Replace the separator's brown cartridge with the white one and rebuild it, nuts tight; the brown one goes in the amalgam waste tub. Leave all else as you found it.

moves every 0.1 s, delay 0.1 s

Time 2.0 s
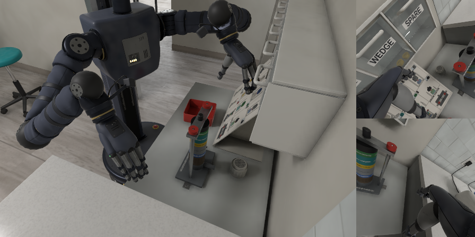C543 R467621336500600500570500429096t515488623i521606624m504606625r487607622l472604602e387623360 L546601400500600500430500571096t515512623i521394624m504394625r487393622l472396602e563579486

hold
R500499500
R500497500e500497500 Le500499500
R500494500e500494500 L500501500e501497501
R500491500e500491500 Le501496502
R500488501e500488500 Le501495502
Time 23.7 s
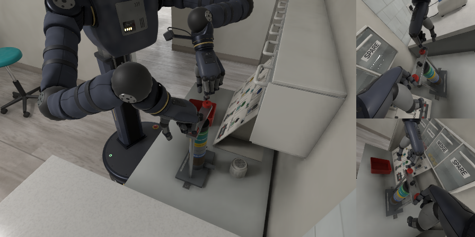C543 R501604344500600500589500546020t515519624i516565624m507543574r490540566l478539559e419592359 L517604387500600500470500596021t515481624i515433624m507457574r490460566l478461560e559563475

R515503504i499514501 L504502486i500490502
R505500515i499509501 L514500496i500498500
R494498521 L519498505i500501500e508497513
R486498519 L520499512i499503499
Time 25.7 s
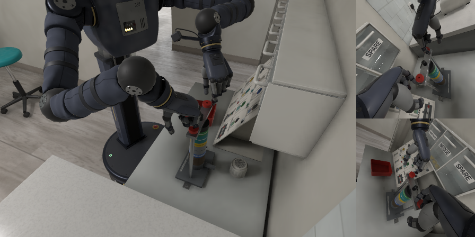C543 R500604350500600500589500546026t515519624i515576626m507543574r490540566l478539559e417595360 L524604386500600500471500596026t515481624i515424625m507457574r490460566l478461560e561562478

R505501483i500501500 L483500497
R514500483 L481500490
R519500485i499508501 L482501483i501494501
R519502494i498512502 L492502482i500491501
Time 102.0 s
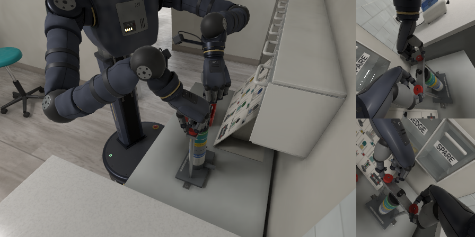C543 R510605349500600500598500481010t514529624i515565625m506543564r490541557l479540552e418596361 L522605377501600501504499600010t519470624i515434625m506456565r490459558l479459553e556571472

R500499500500513500500 L499499500499514501500t495484495i504521493m500499498r500499499l500499499
Lt493484495l500499499
Lr500499499
Rt503517495i503483495m500501500r499501499l500501500 Lt493485495i503519494
Rt501508498i501492498r500501500 Lt497493498i502509498
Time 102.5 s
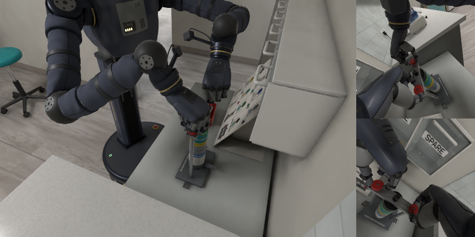C543 R510605349500600500592500461012t515528624i515564625m506545562r490542556l478542551e419598362 L522605377500600499524500597010t520470624i515435625m506455563r490458556l478458551e557572473

Rt500499500i500501500m500499500r500499500l500499500 L498500500t500501500i500499500
R499500500500486500500t500498500i500502500m500499500r500499500l500499500 L498500500501487500500t500502500i500498500r500500501e497507498
R499500500500466500500t500497500i500503500 L498500501501467500500t500503500i500497500
R499500500500454500500t500497500i500503500 L499500500500454500500t500504500i500497500
R500500500500449500500t500496500i500503500m500500504r500500503l501499502 L500500499500449500500t498505500i500496500m500501504r500501502l501502502
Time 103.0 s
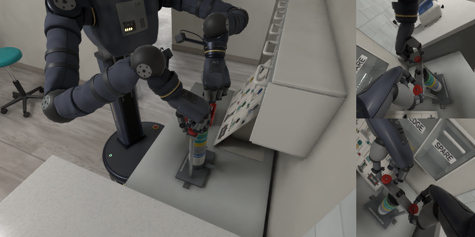C543 R509605349499600500600501494016t515525624i515568626m506544563r490541556l478541551e418596361 L521605377500600501492499600015t520473624i515431626m506455563r490458557l478458551e556574472

R500500500501447500500i500503500m500499506r500499503l501499505 L501499499500446499500t496504500i500497500m500501506r500503503l500501503
R500500500501446500500m500500506r500499507l501499505 L501499500500445499500i500499500r500501506l501502506
R500499500500456499500m500500506 L500499500499456499500m500500506l500501505e478492471
R499499502500478499500m500500503r500499504 L500499500500477499500t498501500m500500506r500500503l500500503
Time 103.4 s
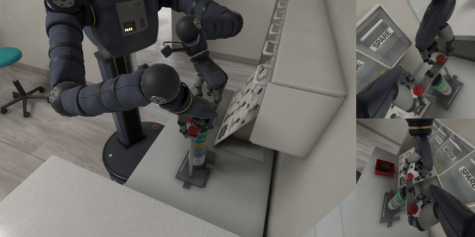C543 R510605349500600500574500567022t515522624i514575626m506544568r490540561l478540556e427588360 L521605377499600500423499564020t517477624i515428626m506456568r490460561l479460556e548574461

Ri502495499m500500502r500500502l500500502 Lr500500502l500500502
Ri502494499m500500502r500500502 Lr500500502l500500502
R496499504500499501500t501504500i502492499m500500504r500500502l500500503 Lt499496500i500507499r500500503
R496499504i501493500m500500503r500500502 Le501495500
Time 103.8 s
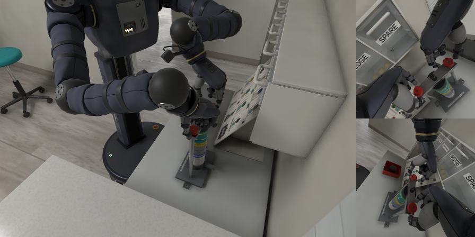C543 R511605348501600500567500574022t515522624i514575625m506543572r490540565l478539558e431586360 L522605377500600500416500554020t515478624i515428626m507456574r490460565l478460559e545572457

Rt500504500 Li500506500
Rt500503500i501492499 Lt500499500i500504500
Rt500503500i502490499 Lt500501500i500504500
Rt500503500 Li500505500
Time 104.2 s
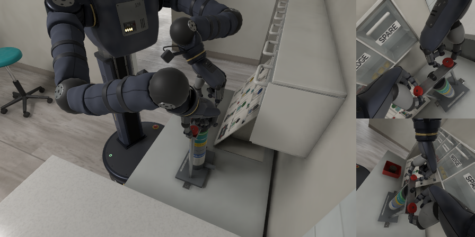C543 R511605348501600500567500574017t515527624i514574626m506543574r490540566l478539560e431586360 L522605377500600500416500555014t515475624i515435625m507456574r490460566l478460559e546570457

Rt500503500 Lt501496499i501504499r500500499
Rt500498500 L498499502t501488498i502510497m500500498r500499498l501500498
Ri502489499 Lt502481495i503517493m500500497r500500497
Lt502480495i503518493r500500497l501500497
Li503519493m500500497r500500497
Ri502488499 Lm500500497r500500497l500500498
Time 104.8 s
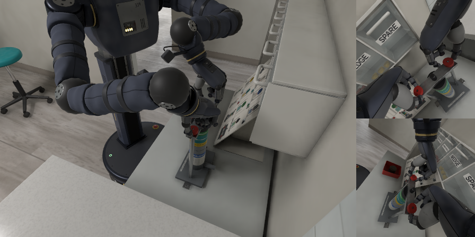C543 R511605349501600500567499574018t515526624i514573627m506543574r490540566l478539560e431586360 L522605377500600500416500555011t515473624i516438625m507456571r490460564l479460557e546570457

Ri502487499 Lm500500497r500500497l500500498
Lm500500497r500500497l500500498
Ri502485498
Ri502484498 Lm500500497r500499497l500499498
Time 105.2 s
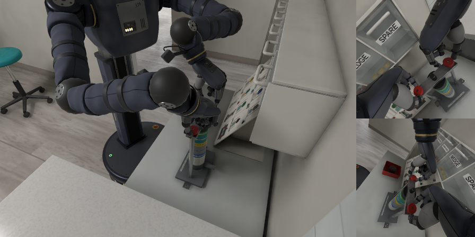C543 R511605349501600500567499574017t515525624i514572627m506543574r490540566l478539560e431586360 L522605377500600500416500555011t515473624i516438625m507456567r490460560l479460554e546570457

Ri503483498
Ri503483498 Lm500500497l500499498
Ri503481498
Ri503481497 Lm500499498r499499499l500499499
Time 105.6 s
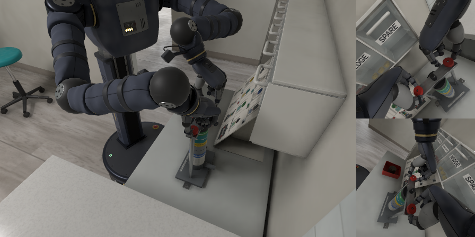C543 R511605349501600500567499574017t515525624i514570628m506543574r490540566l478539560e431586360 L522605377500600500416500555011t515473624i516438625m507456564r491459557l478459552e546570457

Rt500505499i503480495r500500499l501500499
Rt501512497i505474492m500500497r500500497l501500498
Rt502519495i506467489l501500497 Lt502481494r500498499l500500499
Rt502520494i506466488m500500497r500500497
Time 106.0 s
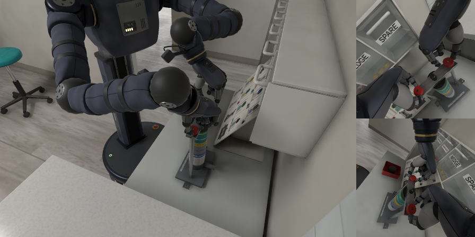C543 R512605349502600500567499574015t515526624i514568628m506543573r490540564l479539558e431586360 L522605377500600500416500555012t515473624i516438625m507455563r490459557l478458551e546570457

Ri506467488m500500497r500500497l501500498
Rt503517495i506468488m500500497r500500497l500500498
Rm500500497r500500497l500500498
Rt504515496m500500497r500500497l500500498
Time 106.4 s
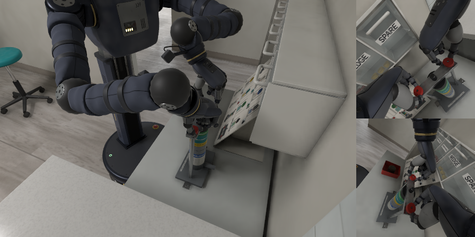C543 R512605348502600500567499574008t512531623i515563627m507544569r490540561l479540555e431586360 L522605377499600500416499555012t515473624i516438625m507455563r490457556l478458551e546570457

Rt504516496m500500497l500501498
Rm500500497r500501497l500501498
Ri506470489m500500497l500501498 Le501495500
Rt506514496m500500497l500501498
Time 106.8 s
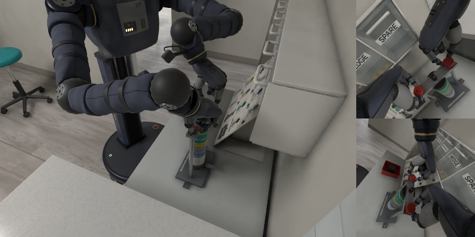C543 R512605348502600500567499574004t510534623i515562627m507544566r490540558l479541553e432586360 L522605377499600500416499555012t515474624i516438625m507455563r490457556l478458551e546570457

R491500505500509503500t507514496i506470489m500501498r499501499 L497498502500510499500e508492507
R491500505500513503500i506470489l500501499 L497498502500514499500
Rt508514496i506471489m500501499r500502499
R491500504t509514495i506470488 L497498501499502500500
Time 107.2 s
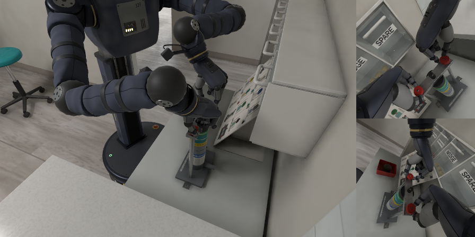C543 R512605348501600500575499566001t507536622i515559627m507545563r490541557l478542551e429587360 L522605377500600501423500564012t517474624i516438625m507455563r490457556l478458551e548567459

Rt509514496
Lt499480494i503517494
R497498502500500500500
hold
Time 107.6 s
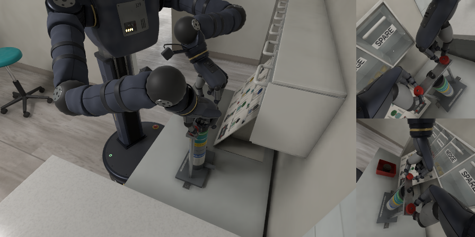C543 R512605348501600500575499566000t508536622i515558627m507545562r490543556l478542551e429587360 L522605377500600500424500565012t517474624i516438625m507455563r490457556l478458551e549568460

hold
L497498501
hold
R494498501i505474489
R494498500499500501500t508507498i503485494m500499503r499499502l500499501
R493498500499499502500t507495501i500503498m500499506r500498506l501498505
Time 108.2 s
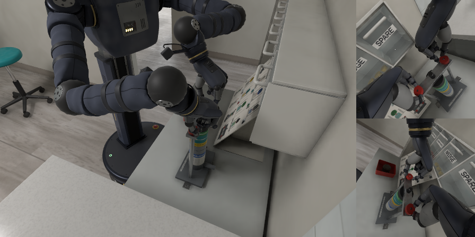C543 R513605348502600500575499566000t508536622i516556627m507545562r490543556l478542551e430587360 L522605377500600500424500565012t517473624i516438625m507455563r490457556l478458551e549568460

R493498499499499502500t507487502i499514499m500497509r500497507l501497506 Lt498481494i503519493
R493498500500498501500t507486502i499515498m500500504r500499507l501498506
R494499501500498501500t506487501i499513498m500499504
R496500501499498500500t502495500i500506499r500500502
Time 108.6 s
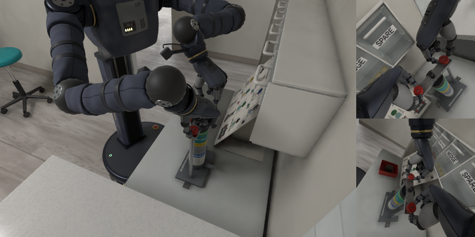C543 R510604348500600500573500569018t515524624i515569625m507543570r490540564l479539558e430586360 L522605377500600500424501565011t517472624i516437625m507455563r490457556l478458551e549568459

R497500502499498500500t500499500i500501500m499500504r500500502l500500501
R496500503500498500500i500498501l500500501
R496500503500498500500t499502500
R496499502500498500500m500501501
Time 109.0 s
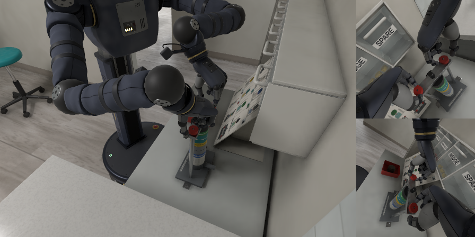C543 R509604349500600499570500571022t516521624i515573625m506543574r490540566l479539559e429587360 L522605377500600500424501565011t517472624i516437625m507455563r490457556l478458551e549568459

R497499502500498500500i500499500
R498500502500497500500
hold
R499499501500498500500t500504500i500495500
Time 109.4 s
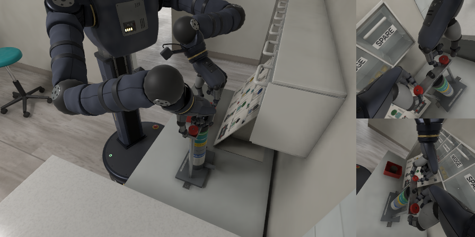C543 R508605349500600499568500574021t515522624i515572625m506543574r490540566l479539559e429587360 L522605377500600500424501564011t517472624i516437625m507455563r490457556l478458551e549568460

Lt498483495
Rt500504500i500495500
Rt500504500i500499500
R499500500500506500500t500504500 L498499501500505500500
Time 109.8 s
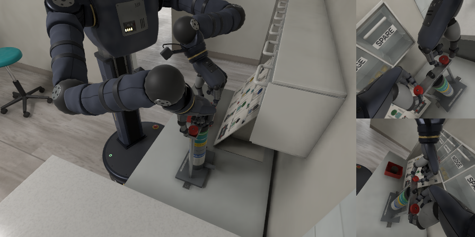C543 R508604350500600499567500575015t515526624i515569626m506544574r490540566l479539559e430586360 L522605377500600500424501564011t517472624i516437625m507455563r490457556l478458551e549568460

R499500500500526500500t500504500 L498498501501523500500
R499500500500544500500t500504500 L497498501501541500500
R499499500499552500500t500503500 L497498501500548500500
R499499500499554500500t500503500 L496498502500550501500t493484495e516499524
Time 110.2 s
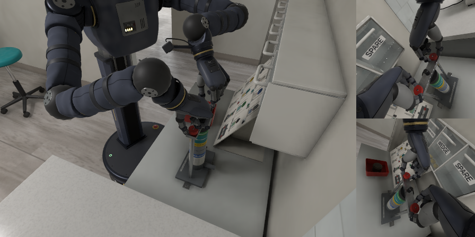C543 R508605350499600500593501536011t515531624i515570626m506544574r490540566l479539559e422591359 L522605377501600501456500590011t520471624i515435626m507455563r490457556l478458551e553568465

R499499500500553499500t499500500i500497499 L496498501500550501500e512500520
R498499499500548499500t500507498i501489498m500500498r500500498l500500499 L496498501499545501500t490486495i504523492e507499512
R499499500500529499500t501515495i502481495m500500497r500500497l501500497 L502497501499527501500i503523491e504496506
R500500502500510500500t502518493i503477493m500500497r500500497
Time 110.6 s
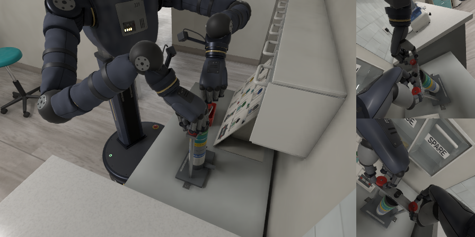C543 R508604349500600500593500464009t515534624i515571626m506544574r490540565l479539559e416595361 L519605377500600500522500598007t518469624i516440625m507455563r490457556l478458551e558568473

R500500501t502516494m500500497r500500497l501501497 Lt494484495i503519493
Rm500500497r500500497l501501497
Rt501512496i501483496r500500498l500500498 L507498501t495488496i502514495
R502500501t500504499i500494499m500500501r500500501l500499501 L508498501t498496499i501505499
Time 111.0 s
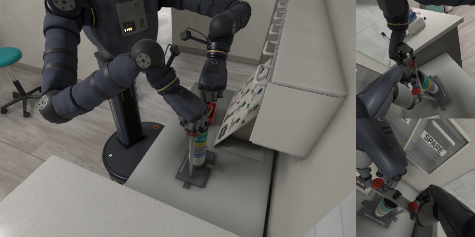C543 R508604349500600500592500460007t515535623i516570626m506544570r490540561l479540555e416596361 L519605377499600500525500597006t518469624i516440625m507455563r490457556l478458551e558568473

R504500501t500499500i500501500 L509498501500500499500t500501500i500499500
R504501501t500498500i501503500m500500502 L509498501t500503500i500499500
R505501501500496500500t500498500i500504500r500500501 L509499501500496499500t499504500i500498499
R504501501500480500500t501498500i500505500 L508500501500480500500t499504500i500498499e500504501
